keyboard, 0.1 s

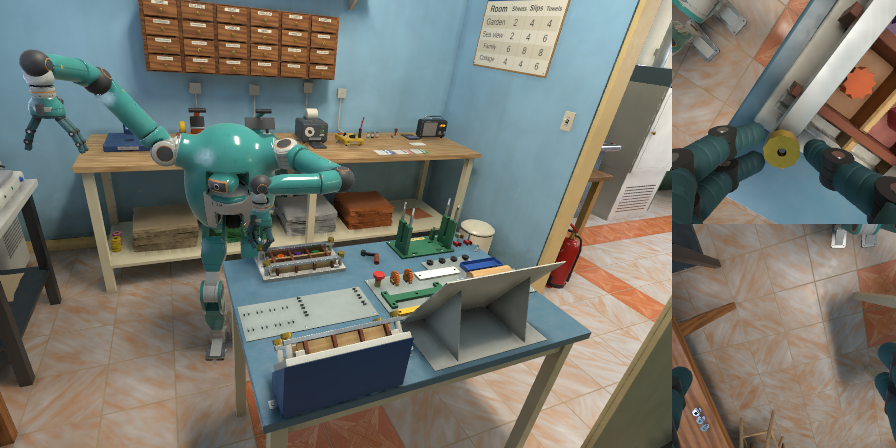R -817 397 1155, 0 100 0, 99 0 17, 126, tips 0 -75 146, 12 74 147, -12 74 147. L -210 728 1222, -1 100 0, 81 0 -58, 27, tips 0 23 146, 12 -21 146, -12 -21 147. Base. Camera 805, 4 45 89, 100 -9 0

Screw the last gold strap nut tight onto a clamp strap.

L> q12 x11
